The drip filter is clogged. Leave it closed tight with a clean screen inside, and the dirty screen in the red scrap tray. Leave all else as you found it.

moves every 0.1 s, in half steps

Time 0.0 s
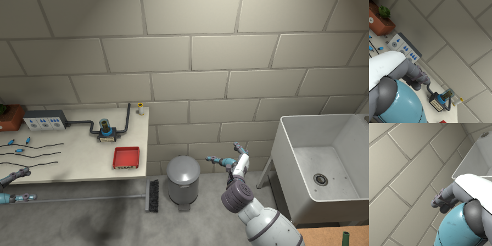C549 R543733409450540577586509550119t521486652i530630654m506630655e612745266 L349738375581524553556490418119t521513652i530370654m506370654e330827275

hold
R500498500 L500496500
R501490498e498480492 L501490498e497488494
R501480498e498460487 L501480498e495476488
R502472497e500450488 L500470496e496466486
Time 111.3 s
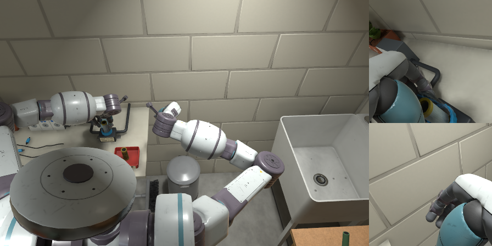C549 R475743474454572552575500566048t521523653i530592654m506592654e583735388 L395776485500600500583500445042t522474653i529410654m505413655e331683408

L501502498501604498500e418480438
L501502498501608498500
L501502498501606498500e420490430
L501502498500602496500
L501500498500592496500e447496448
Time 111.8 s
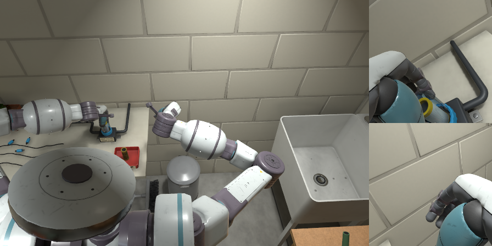C549 R475742474454572552575500566048t521523653i530592654m506592654e583734388 L395776484499600500504500400042t522473653i529409654m505413655e312680393

L501500498500578496500e466484463
L501500498499568497500t502464489i500526493e486476481
L501500498499562497500e492476486
L501500498499554497500
L501500498499548497500
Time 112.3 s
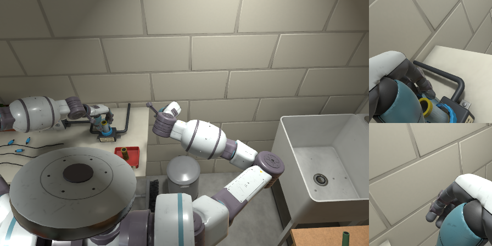C549 R475742475454572552575500566048t521523653i530592654m506592654e583734388 L395776484499600500448500414042t521473653i530410654m505412655e308675387

L503500499499546497500
L503500499500548500500e489544496
L503500499500550500500
L503498499499552497500
L503498499499554497500
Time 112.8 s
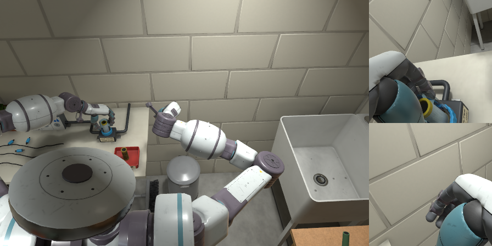C549 R475743474454572552575500566048t521523653i530592654m506592654e583734388 L395776484500600500416500445042t521474653i530410654m505412655e306686387

L503498499500556500500
L503498499500564500500e524542527
L503498499500576500500
L503498499500586500500e553534552
L503498499498596499500
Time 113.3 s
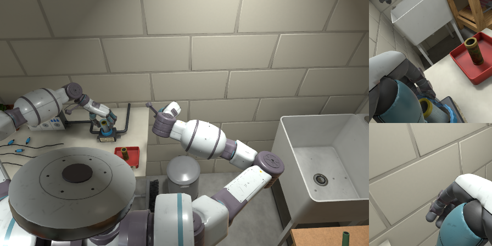C549 R475743474454572552575500566048t521523653i530592654m506592654e583734388 L395776484500600501400500509042t521474653i530410654m505413655e313697395

L503498499497604501500e589518575
L503498499499608502500
L503498499501608503500e603502571
L503498499498606503500
L502500501498608503500e598490554
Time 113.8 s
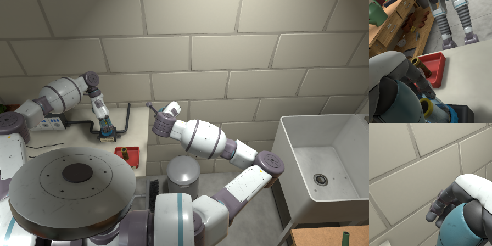C549 R475742475454572552575500566048t521523653i530592654m506592654e583734388 L395776484502600501451500587042t524474653i530410654m505414655e336700411

L500500500500608504500
L500498500500588504500e561484530
L498498499497548505500t494463488
Lt487464489m502508496
Lt483465488i501527492
